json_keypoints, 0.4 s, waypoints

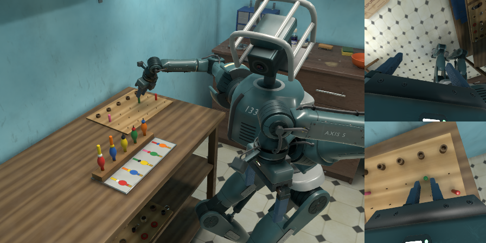R 337 -643 67, 29 -41 -86, -81 -59 0, 26. L 270 379 281, 0 0 -100, 0 -100 0, 110. Base. Camera 611 828 822, -27 -80 -53, -94 33 -2
{"right": {"points": [301.7, -594.2, 170.9, 355.6, -629.6, 67.1, 318.3, -656.6, 67.2]}, "left": {"points": [269.9, 378.9, 401.1, 270.2, 313.9, 281.1, 270.0, 443.9, 281.1]}, "base": [0.0, 0.0, 0.000]}

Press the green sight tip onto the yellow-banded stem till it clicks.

{"right": {"points": [304.4, -598.2, 161.7, 358.4, -633.9, 58.0, 321.1, -660.8, 58.1]}, "base": [-0.2, -0.1, 0.000]}
